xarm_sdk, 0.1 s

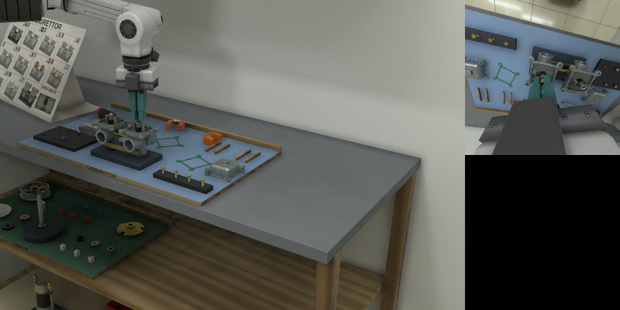R 622 -62 142, 0 -1 -100, -37 93 0, 8. Base. Camera -581 -1080 705, 78 48 -39, 53 -85 2
arm.set_servo_cartesian([622.3, -62.4, 142.3, -179.8, -0.4, -158.0])
arm.set_gripper_position(76)
base.move(0.0, 0.0, 0.0)

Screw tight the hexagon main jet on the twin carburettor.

arm.set_servo_cartesian([623.2, -61.8, 142.0, -180.1, 0.0, -186.5])
arm.set_gripper_position(55)
base.move(0.0, -0.2, 0.0)
